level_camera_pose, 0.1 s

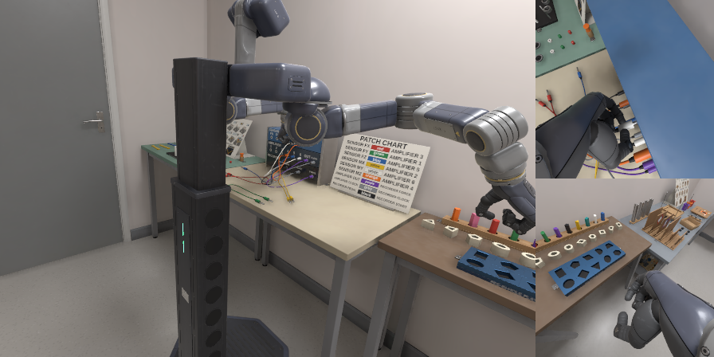R 508 248 551, 2 90 44, 90 17 -39, 10, tips 17 29 106, 18 65 108, 6 43 74, -10 40 66, -21 39 59. L 160 302 1592, 56 82 -13, 59 -50 -63, 0, tips 17 -36 105, 18 -58 107, 7 -45 63, -10 -44 55, -22 -42 51. Base. Camera 496, 2 30 95, 100 -6 0
R627562388502590544590517461010t500500500i500500500m500500500r500500500l500500500 L540576648556582487559450437000t500500500i500500500m500500500r500500500l500500500 B500500500

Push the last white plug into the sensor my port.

R627562388502590544590518461010r500500499l499500500 L543576650556582487559450436000t505480487i504519487m500500499
